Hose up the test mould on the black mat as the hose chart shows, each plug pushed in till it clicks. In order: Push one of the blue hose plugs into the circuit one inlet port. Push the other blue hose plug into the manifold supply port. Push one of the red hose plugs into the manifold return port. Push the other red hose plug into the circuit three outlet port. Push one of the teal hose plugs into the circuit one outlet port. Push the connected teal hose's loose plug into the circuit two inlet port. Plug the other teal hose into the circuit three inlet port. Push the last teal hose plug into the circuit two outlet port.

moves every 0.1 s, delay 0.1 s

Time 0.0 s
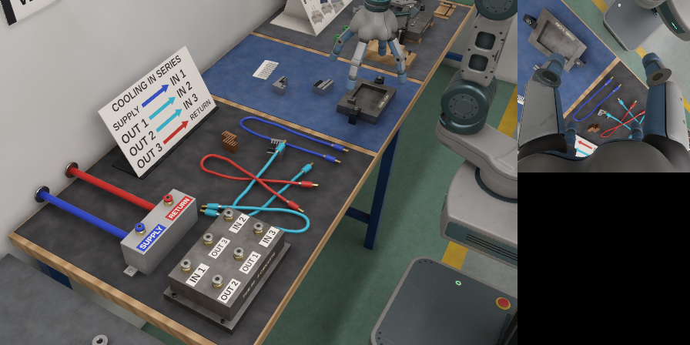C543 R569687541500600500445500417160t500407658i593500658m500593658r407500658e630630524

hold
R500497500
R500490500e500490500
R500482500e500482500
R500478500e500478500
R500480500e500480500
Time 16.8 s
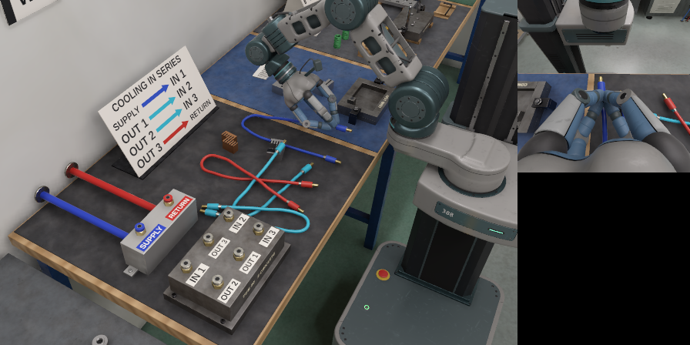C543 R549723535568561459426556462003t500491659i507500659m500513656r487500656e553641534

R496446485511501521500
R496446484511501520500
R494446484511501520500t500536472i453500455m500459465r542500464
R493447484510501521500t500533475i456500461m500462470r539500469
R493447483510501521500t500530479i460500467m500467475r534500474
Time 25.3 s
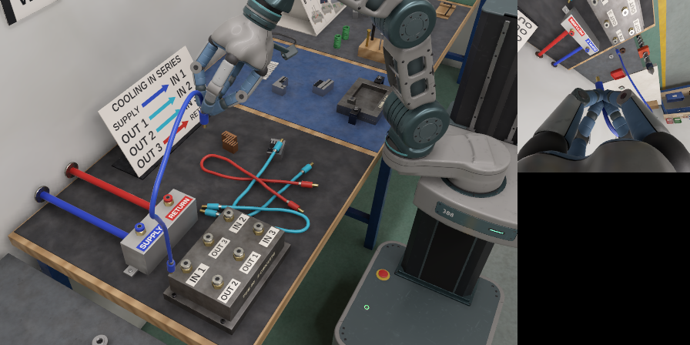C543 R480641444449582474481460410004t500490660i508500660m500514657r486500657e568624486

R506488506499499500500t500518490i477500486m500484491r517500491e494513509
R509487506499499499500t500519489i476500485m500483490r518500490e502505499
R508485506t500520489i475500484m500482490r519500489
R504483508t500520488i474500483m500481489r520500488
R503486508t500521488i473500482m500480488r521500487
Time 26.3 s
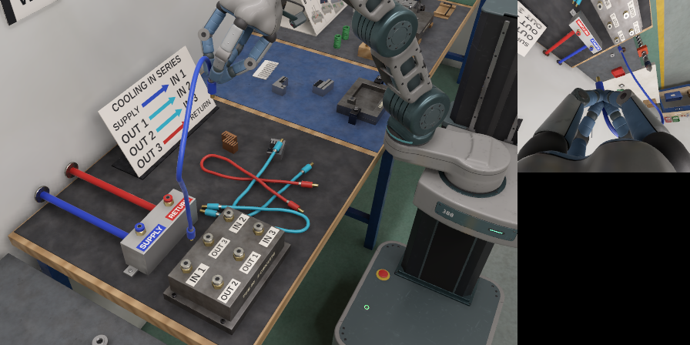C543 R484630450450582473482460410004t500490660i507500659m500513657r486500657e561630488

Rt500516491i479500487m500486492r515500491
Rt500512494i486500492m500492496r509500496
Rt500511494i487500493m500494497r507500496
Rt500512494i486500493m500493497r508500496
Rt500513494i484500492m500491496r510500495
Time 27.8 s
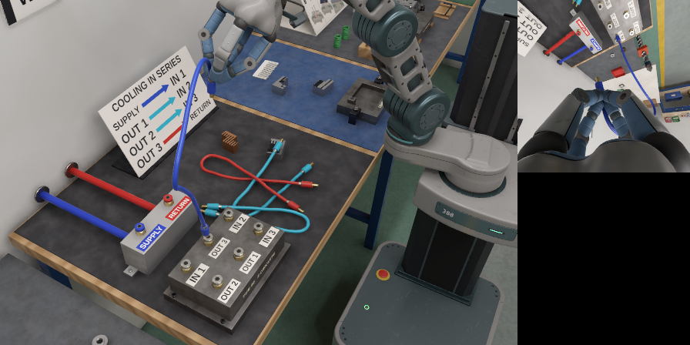C543 R484630450450582473482460410004t500490660i508500660m500513657r486500657e561630488

Rt500517491i479500487m500485492r515500491
Rt500513494i485500492m500491496r509500495
Rt500511494i487500493m500494497r507500496
Rt500512494m500493497r508500496
Rt500513493i485500491m500492496r509500495
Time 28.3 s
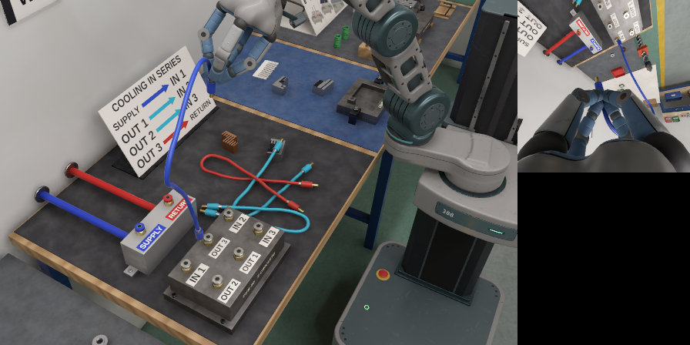C543 R484630450450582473482460410005t500490660i508500660m500514657r486500657e561630488

Rt500514493i483500491m500490495r511500495
Ri482500490m500489495r512500494
Rt500515492i481500489m500488494r513500493
Rt500516491i480500488m500487493r514500492
Rt500517490i479500487m500486492r515500491
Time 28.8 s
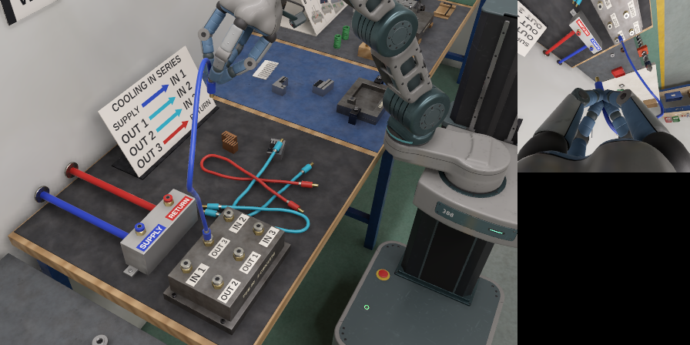C543 R484630450450582473482460410005t500490660i508500660m500514657r486500657e561630488

Rt500518490i478500486m500485491r516500490
Ri477500486m500483491r517500490
Rt500519489i476500484m500482490r518500489
Rt500520489i474500484m500481490r519500489
Rt500521488i473500482m500480488r521500487
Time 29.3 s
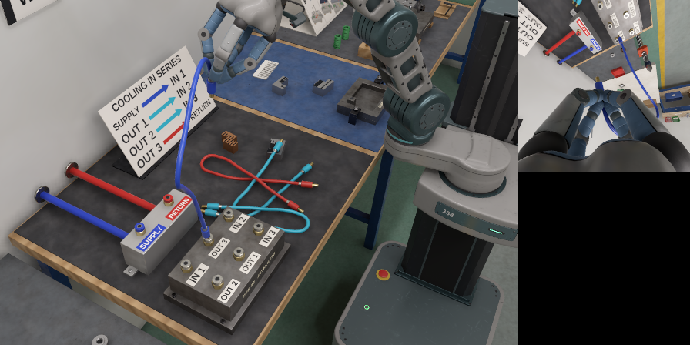C543 R484630450450582473482460410004t500490660i507500659m500513657r486500657e561630488

hold
Rt500522487i472500481m500479487r522500486
Rt500518490i477500486m500484491r517500490
Rt500514493i483500490m500489495r511500494
Rt500511494i487500493m500494497r507500496
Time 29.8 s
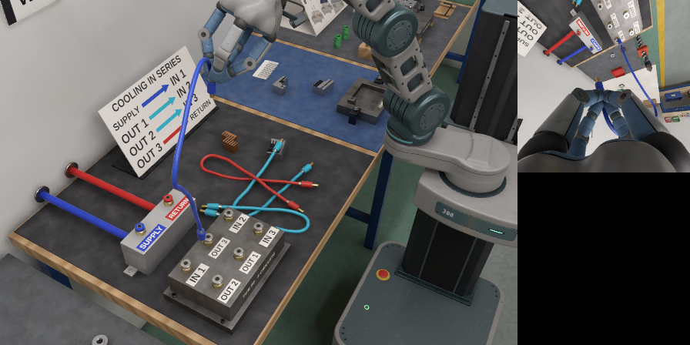C543 R484630450450582473482460410004t500490660i507500660m500513657r486500657e561630488

Rt500512494i486500492m500492496r508500496
Rt500513493i484500491m500491495r510500495
Rt500514493i483500490m500490495r511500494
Rt500515492i482500489m500488494r512500493
Rt500516492i480500489m500487494r514500493
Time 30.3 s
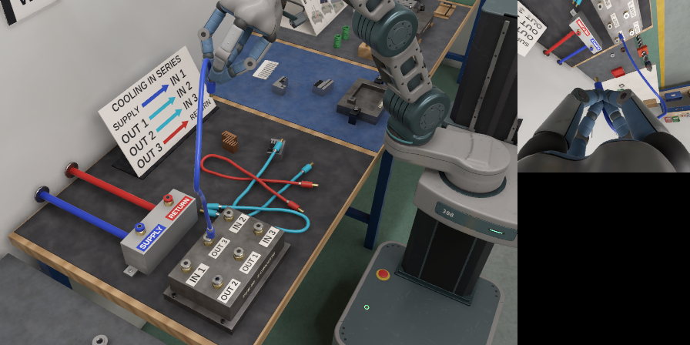C543 R484630450450582473482460410005t500490660i508500660m500514657r486500657e561630488

Rt500517491i479500488m500486493r515500492
Ri478500487m500485492r516500491
Rt500518490i477500486m500484491r517500490
Rt500519489i476500485m500483490r518500489
Rt500520489i475500484m500482490r519500489
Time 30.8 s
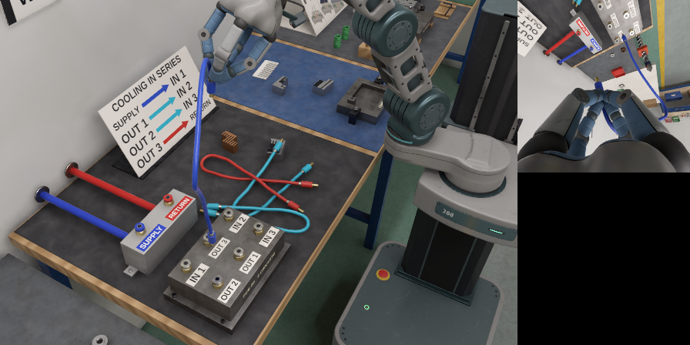C543 R484630450450582473482460410004t500490660i508500660m500513657r486500657e561630488

Rt500521488i474500483m500481489r520500488
Rt500518490i477500486m500484491r516500490
Rt500514493i484500491m500490495r511500495
Rt500511494i487500493m500494497r507500496
Rm500493497
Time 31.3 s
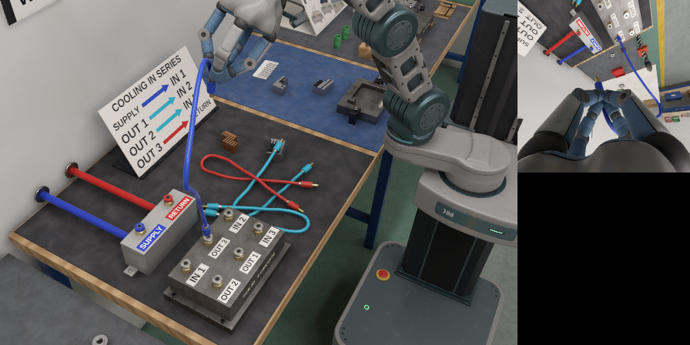C543 R484630450450582473482460410005t500490660i508500660m500514657r486500657e561630488

Rt500513494i485500492m500492496r509500496
Rt500514493i484500491m500491495r510500495
Rt500513494i485500492m500492496r509500495
Rt500514493i484500491m500490495r510500494
Rt500515492i482500490m500489494r512500494
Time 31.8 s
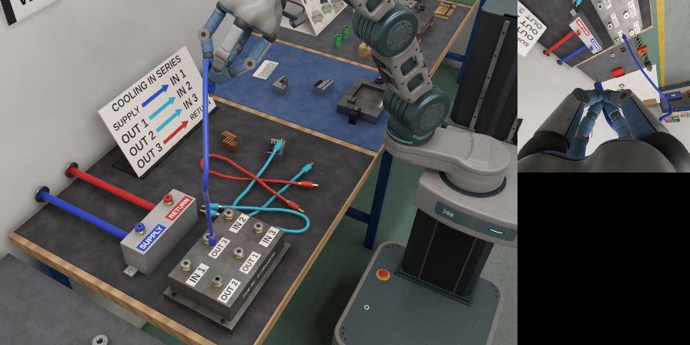C543 R484630450450582473482460410005t500490660i508500660m500514657r486500657e561630488

Ri481500489m500488494r513500493
Rt500516491i480500488m500487493r514500492
Rt500517491i479500488m500486493r515500492
Rt500516491i480500488m500487493r514500492
Rt500512494i486500493m500493497r508500496
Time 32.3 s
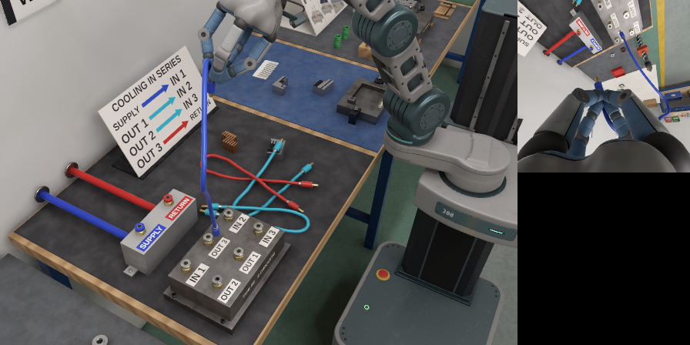C543 R484630450450582473482460410004t500490660i508500660m500514657r486500657e561630488

Ri487500493m500494497r507500496
hold
Rt500512494
hold
hold
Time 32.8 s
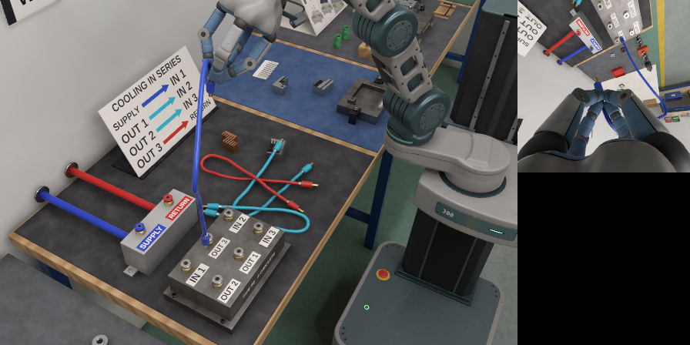C543 R484630450450582473482460410005t500490660i508500660m500514657r486500657e561630488

hold
Rm500493497
hold
hold
hold
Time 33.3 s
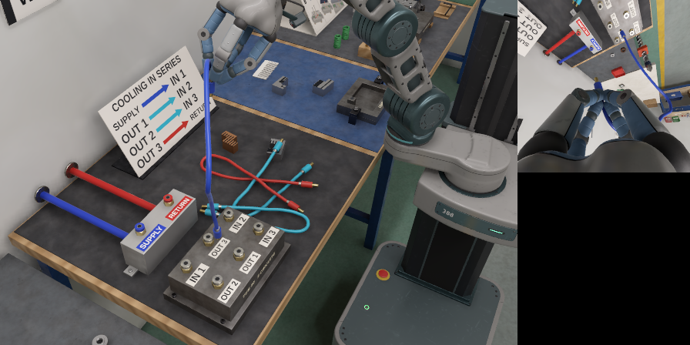C543 R484630450450582473482460410005t500490660i508500660m500514657r486500657e561630488

hold
hold
hold
hold
hold
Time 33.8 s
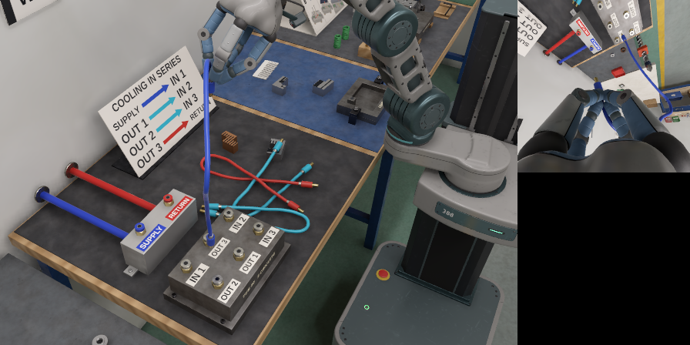C543 R484630450450582473482460410005t500490660i508500660m500514657r485500657e561630488

hold
hold
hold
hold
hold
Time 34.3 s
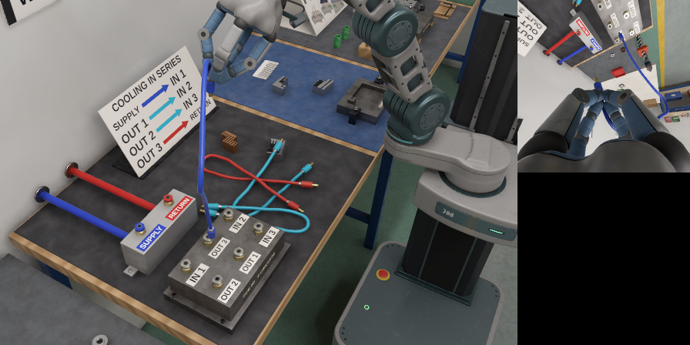C543 R484630450450582473482460410005t500490660i508500660m500514657r485500657e561630488

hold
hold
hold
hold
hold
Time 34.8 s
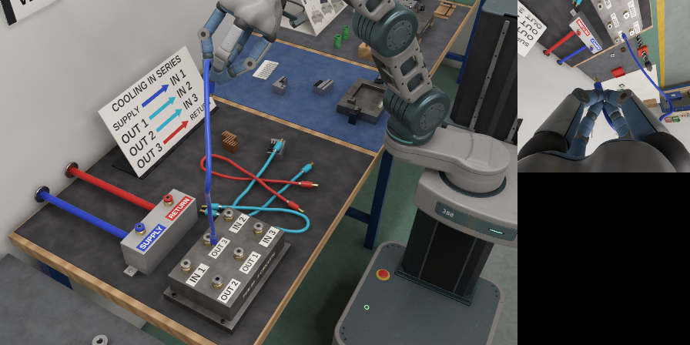C543 R484630450450582473482460410005t500490660i508500660m500514657r485500657e561630488

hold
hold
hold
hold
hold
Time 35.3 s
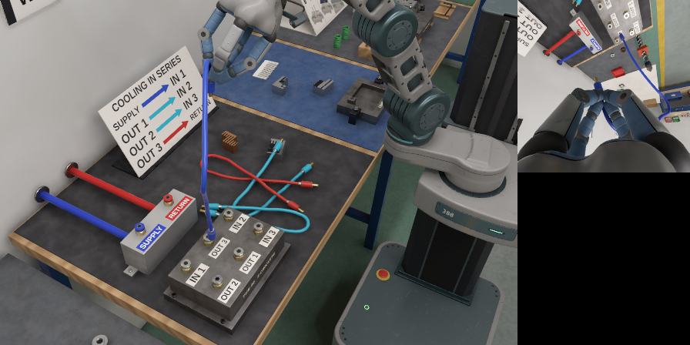C543 R484630450450582473482460410005t500490660i508500660m500514657r485500657e561630488

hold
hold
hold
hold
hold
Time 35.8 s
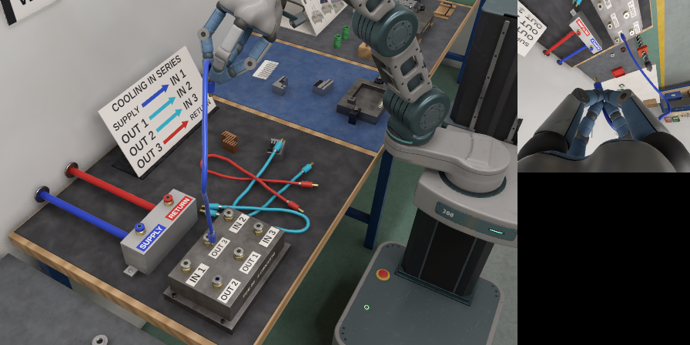C543 R484630450450582473482460410005t500490660i508500660m500514657r485500657e561630488

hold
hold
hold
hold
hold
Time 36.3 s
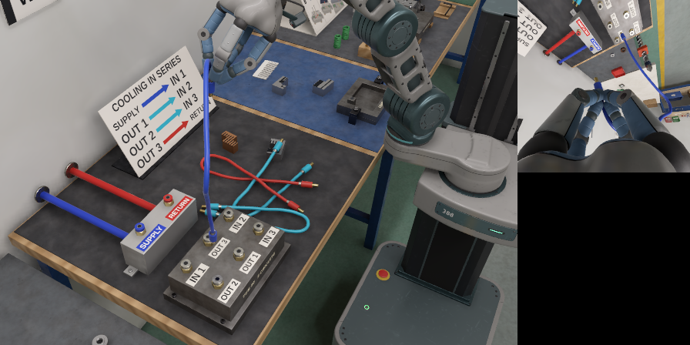C543 R484630450450582473482460410005t500490660i508500660m500514657r485500657e561630488

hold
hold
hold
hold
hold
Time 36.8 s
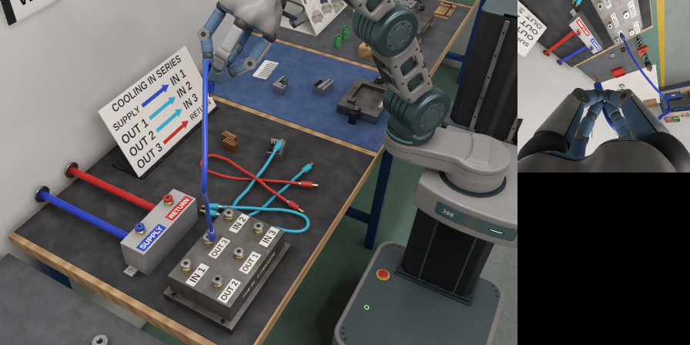C543 R484630450450582473482460410005t500490660i508500660m500514657r485500657e561630488

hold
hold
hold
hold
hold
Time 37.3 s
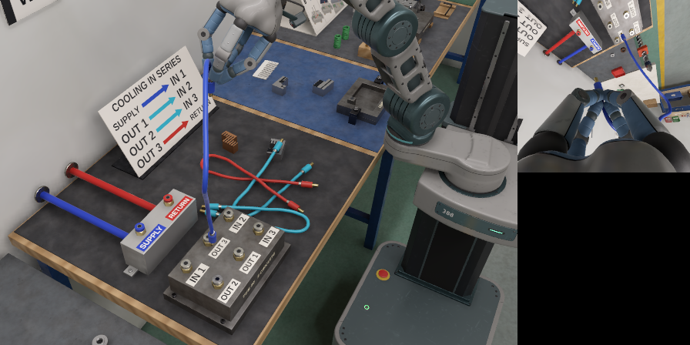C543 R484630450450582473482460410005t500490660i508500660m500514657r485500657e561630488

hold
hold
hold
R500493500498501502500
R498489500496502504500
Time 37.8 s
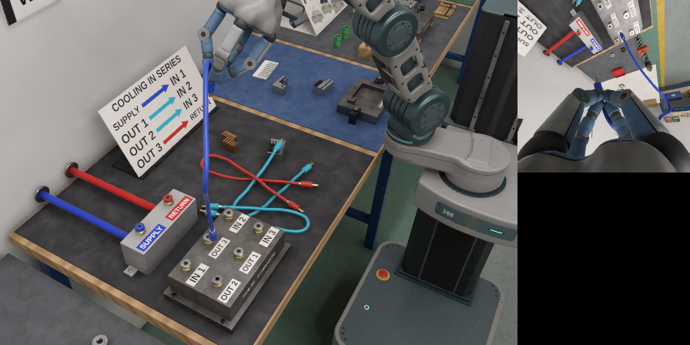C543 R484630450449582473481459410005t500490660i508500660m500514657r485500657e561630488

R497499499494503506500
R495515497493504507500
R496528496492503507500
R496537492492502507500
R495541490493500506500
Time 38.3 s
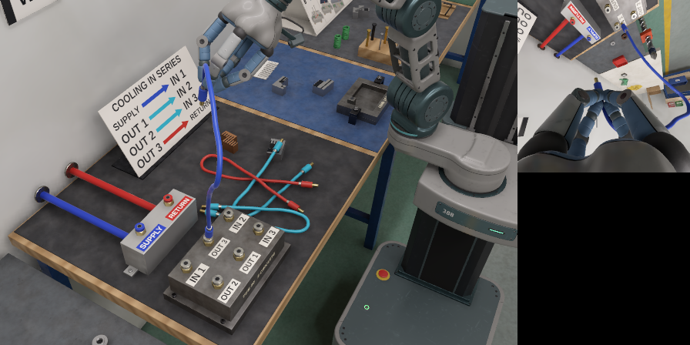C543 R481636448439573468482448417005t500490660i508500660m500514657r485500657e574625497

R496541490495498505500r508500496
R496540486497494504500
R494538483500491502500
R493536483503487500500
R492534483505484498500
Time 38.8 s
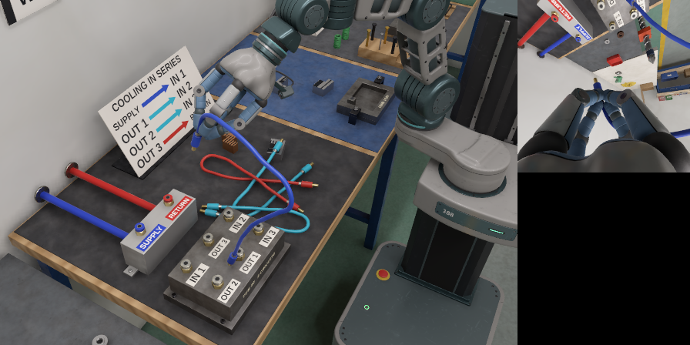C543 R478657441438567459493444418005t500490660i508500660m500514657r485500657e580625504

R491532485506482498500
R491530486507481498500
R490530488506481497500
R489530489506481497500
R488532491505481497500
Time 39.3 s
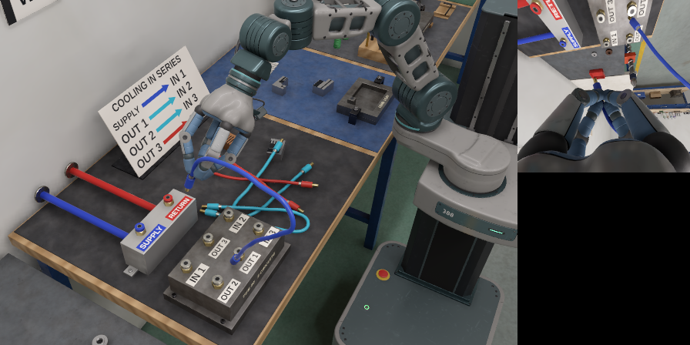C543 R473674433456575450519453414005t500490660i508500660m500514657r485500657e566631500

R488533491504481497500
R488534491503482498500
R488535490502482498500
R490536489502483498500
R491536488501485498500
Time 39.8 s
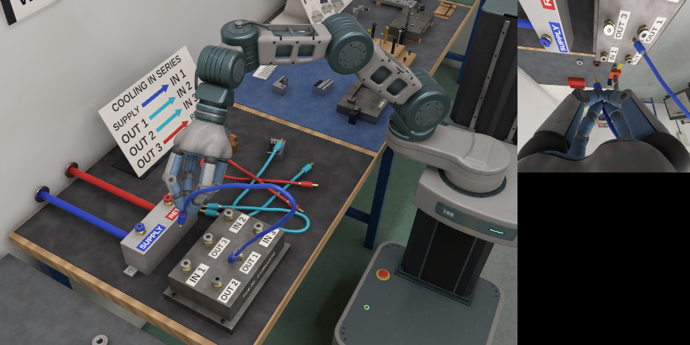C543 R467692428477580444545458421005t500490660i508500660m500514657r485500657e544644494

R494530489500490499500
R496523491500495500500
R498512496
R499504499
hold
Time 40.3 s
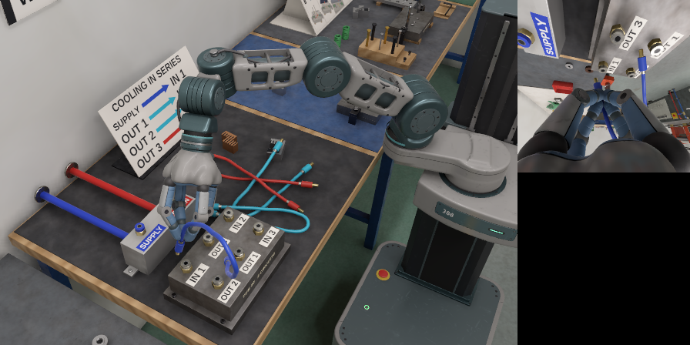C543 R465704424486581443555458428005t500490660i508500660m500514657r485500657e534654489

hold
hold
hold
hold
hold
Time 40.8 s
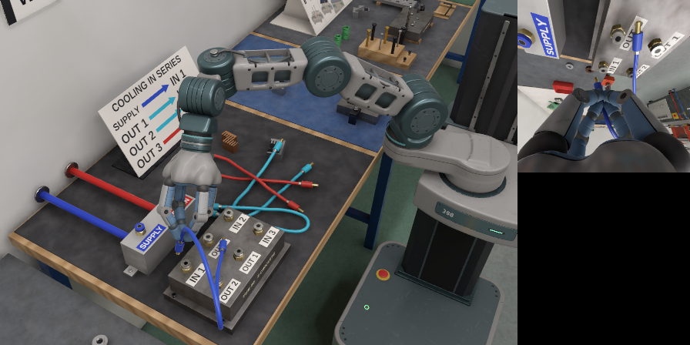C543 R465704424485581443555458427005t500490660i508500660m500514657r485500657e534653489

hold
hold
hold
hold
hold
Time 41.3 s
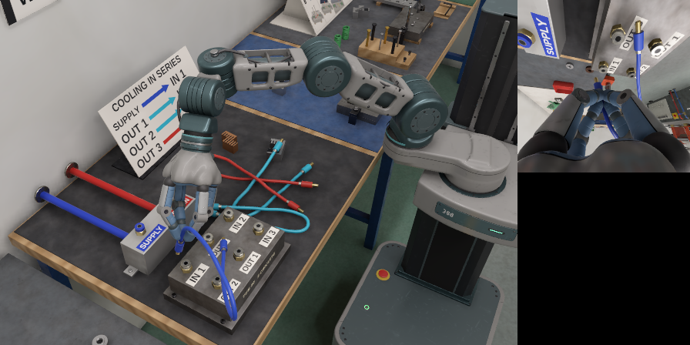C543 R465704424485581443555458427005t500490660i508500660m500514657r485500657e534653489

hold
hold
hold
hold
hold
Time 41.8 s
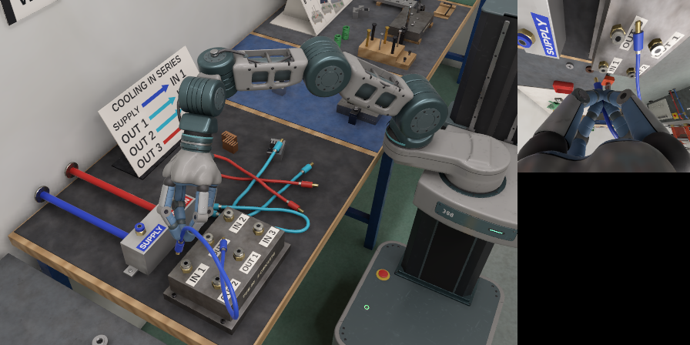C543 R465704424485581443555458427005t500490660i508500660m500514657r485500657e534653489

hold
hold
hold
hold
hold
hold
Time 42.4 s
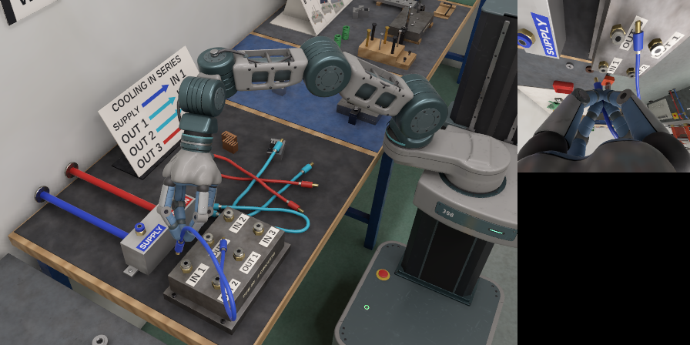C543 R465704424485581443555458427005t500490660i508500660m500514657r485500657e534653489

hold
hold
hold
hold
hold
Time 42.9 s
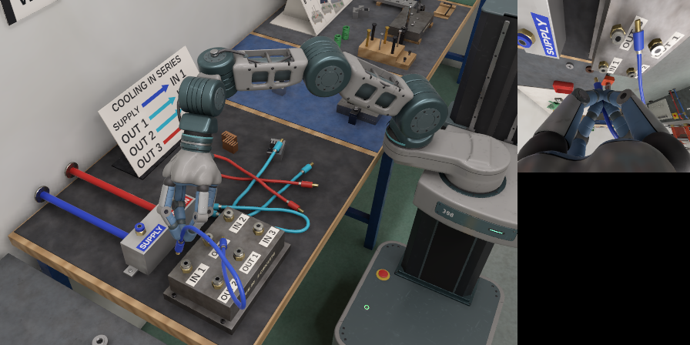C543 R465704424485581443555458427005t500490660i508500660m500514657r485500657e534653489

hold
R501500502 B501500500
R502500503 B503500500
R503500505 B505500500
R504500506 B507500500
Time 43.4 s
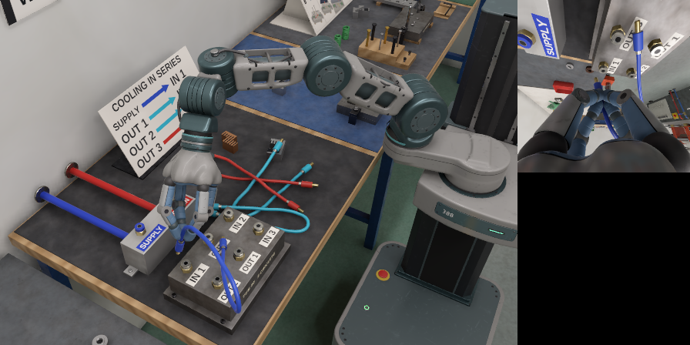C543 R465704424485581443555458427005t500490660i508500660m500514657r485500657e534653489

R505500507 B508500500
R505500508 B510500500
R506500510 B511500500
R506499511 B512500500
R507499512e506500512 B513500500
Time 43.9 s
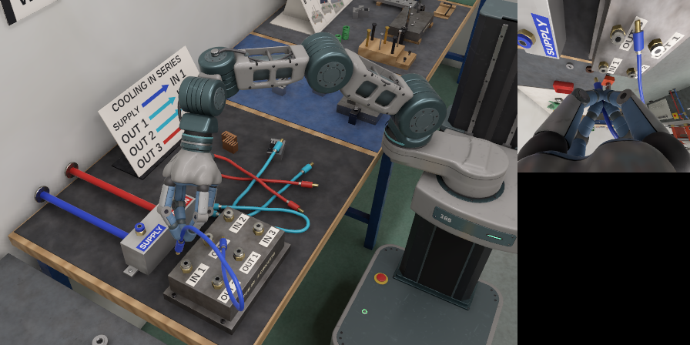C543 R465704424485581443555458427005t500490660i508500660m500514657r485500657e535651489

R507500513e506499512 B514500500
R508501513 B515500500
R509500514 B515500500
R509499515 B516500500
R509500515 B516500500
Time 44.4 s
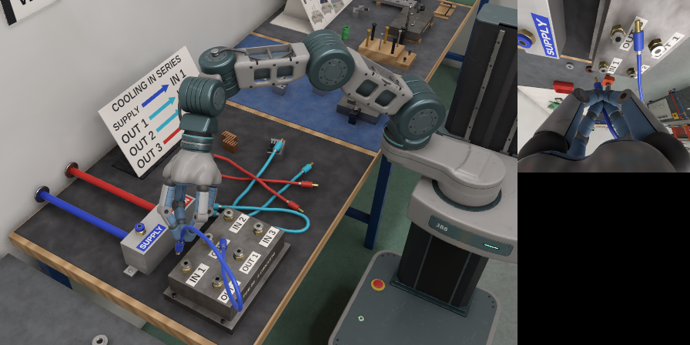C543 R465704424485581443555458427005t500490660i508500660m500514657r485500657e535649489

R509500514 B516500500
R509499514 B516500500
R508499515 B516500500
R508500514 B516500500
R508500514 B515500500
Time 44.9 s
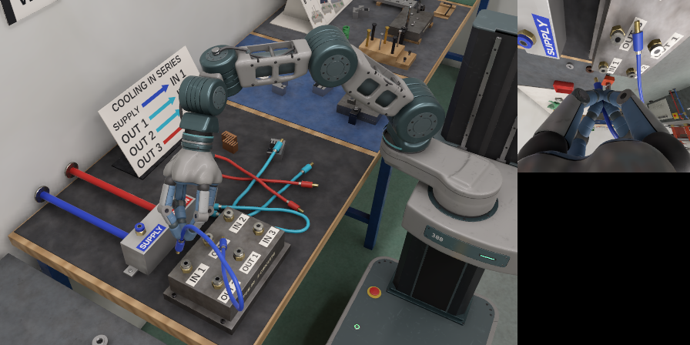C543 R465704424485581443555458427005t500490660i508500660m500514657r485500657e536646487

R508500513 B514500500
R507500512 B513500500
R507500511 B513500500
R506500510 B512500500
R506500509 B510500500
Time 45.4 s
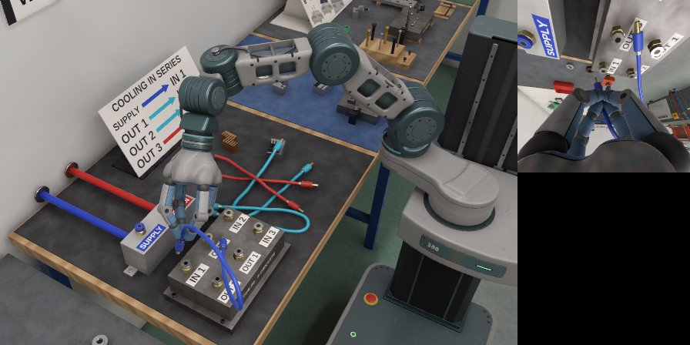C543 R465704424485581443555458427005t500490660i508500660m500514657r485500657e537644485

R505499508 B508500500
R504499507 B507500500
R503500504 B505500500
R502500502 B503500500
R501500502 B502500500
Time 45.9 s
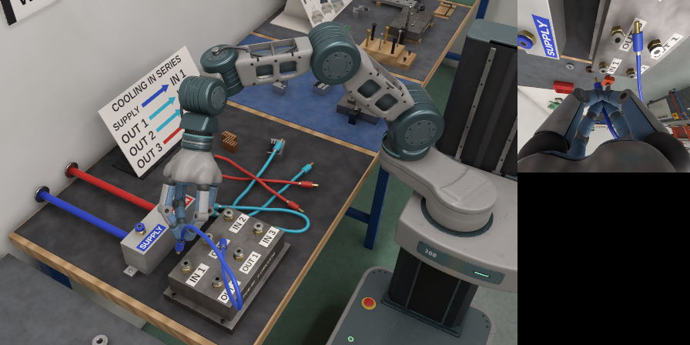C543 R465704424485581443555458427005t500490660i508500660m500514657r485500657e537643484

hold
R500500500
hold
hold
hold
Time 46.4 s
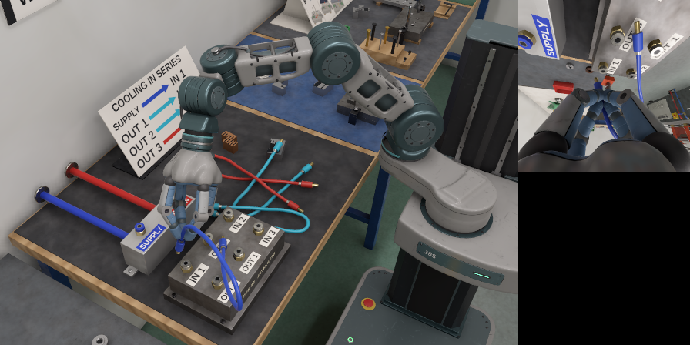C543 R465704424485581443555458427005t500490660i508500660m500514657r485500657e537643484

R500502499498500494500
R499504498496500488500
R498507497496500485500
R499506497496500486500
R501503498498500491500
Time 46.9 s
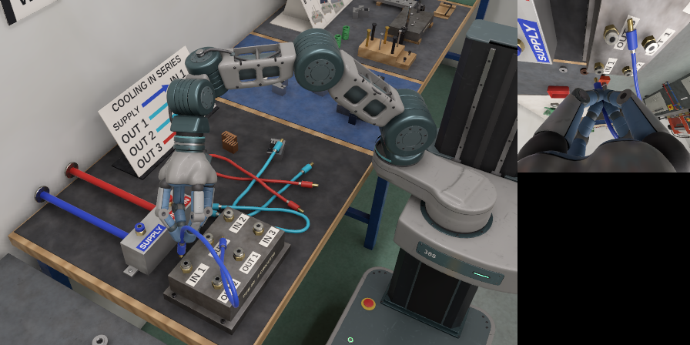C543 R465706423496579439548448429005t500490660i508500660m500514657r485500657e528646482

hold
hold
hold
hold
hold
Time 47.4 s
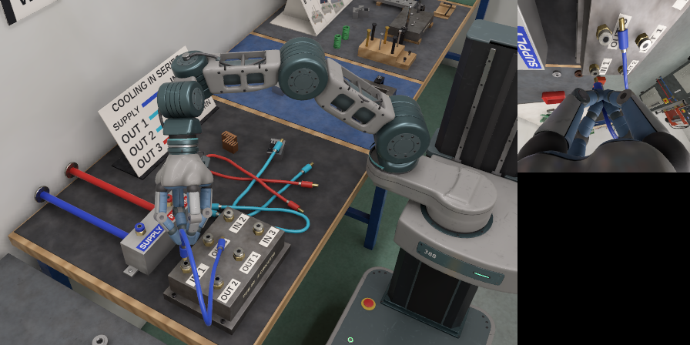C543 R465706423502578438544444430005t500490660i508500660m500514657r485500657e522649480

R501500500
hold
hold
hold
hold
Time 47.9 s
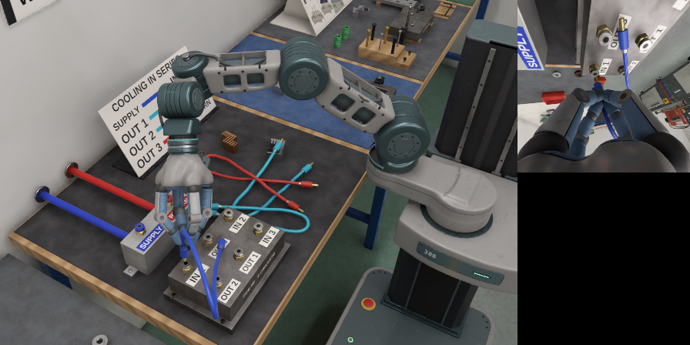C543 R465706423502578438544444430005t500490660i508500660m500514657r485500657e523649480

R501503502
R501506504499500499500
R500506502
R499504499
R500503496
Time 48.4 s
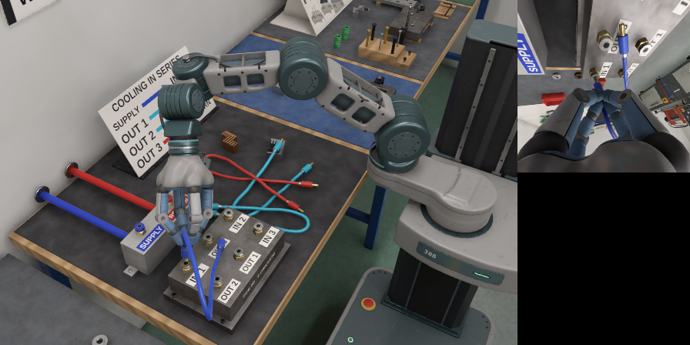C543 R466708424503578437543443430005t500490660i508500660m500514657r485500657e522650481

R500502497500500499500
R499502498
R498502499500500498500
R500502501
R500503500
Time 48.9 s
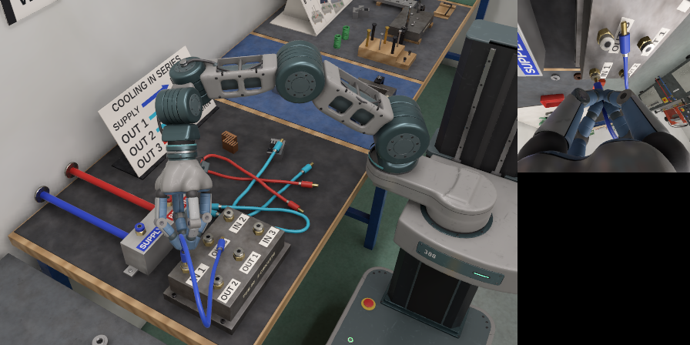C543 R465710423504578438542442430005t500490660i508500660m500514657r485500657e521651480

R500503501
R500504500
R500504500
hold
hold
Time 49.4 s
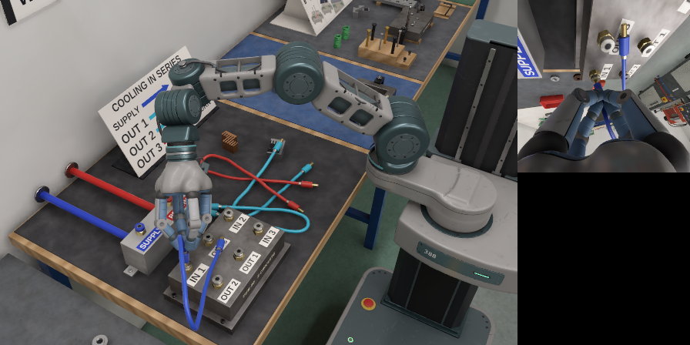C543 R465711423505578437542442431005t500490660i508500660m500514657r486500657e521652480

hold
hold
hold
hold
hold
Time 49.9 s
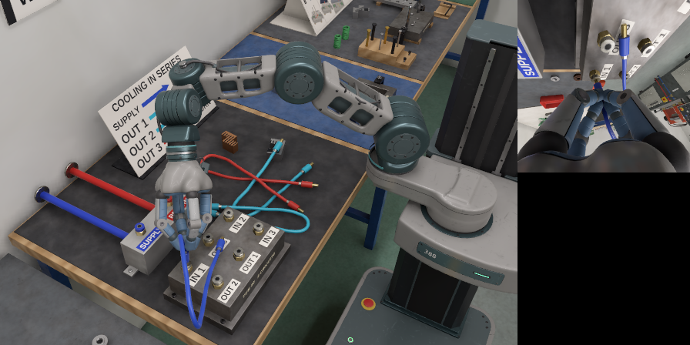C543 R465711423504578437542442431005t500490660i508500660m500514657r486500657e521652480

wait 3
R500502500
R500498500
R500494500
R500491500
R500490500
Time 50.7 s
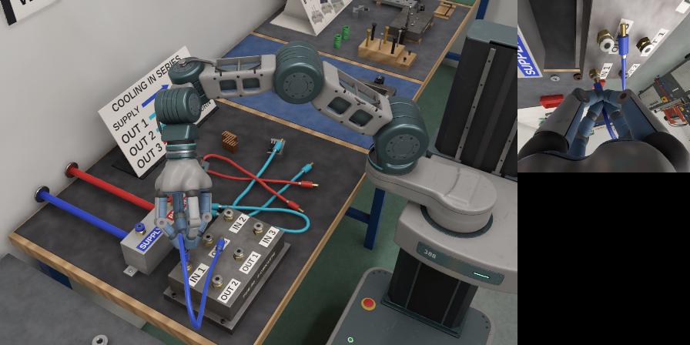C543 R465709423505578437542442430005t500490660i508500660m500514657r486500657e520651480

hold
hold
R501500499
hold
hold
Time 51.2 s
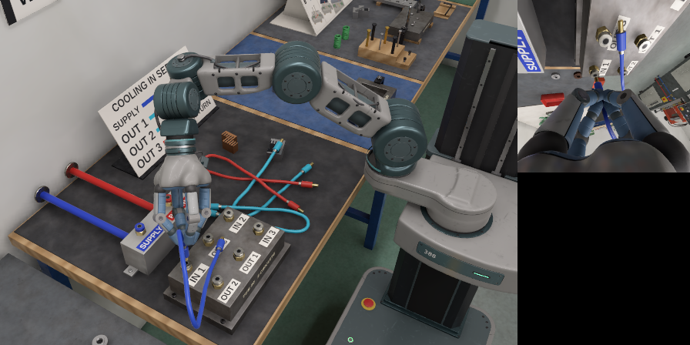C543 R465707423505578438542442430005t500490660i508500660m500514657r486500657e520651479

hold
hold
hold
R499502503499500500500
R499504505498500499500e498500502
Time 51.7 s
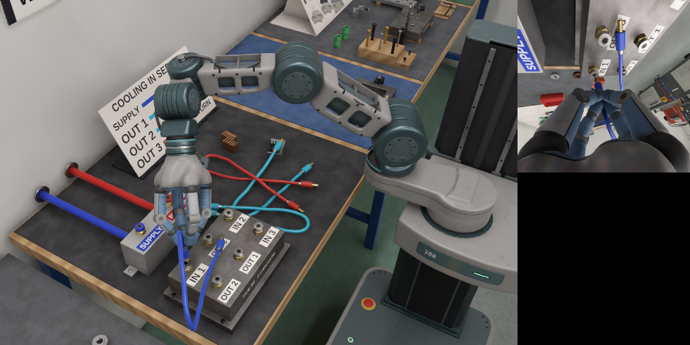C543 R465707423505578438542442430005t500490660i508500660m500514657r486500657e520651479

R499503505
hold
R500501499
R500502498
R499503497499500500500
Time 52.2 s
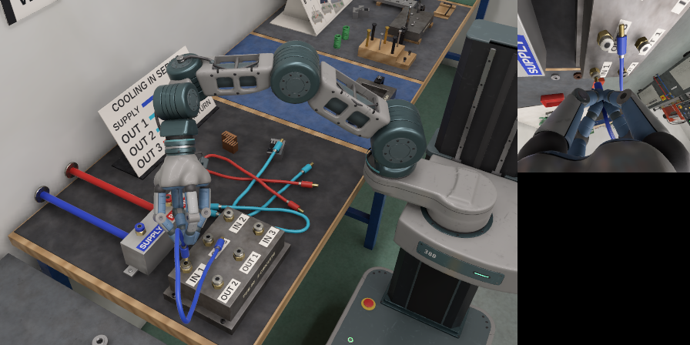C543 R465708424505577436542440431005t500490660i508500660m500514657r486500657e519651480

R499502497
hold
R500500499
R500501500498500500500
R500502502497500499500
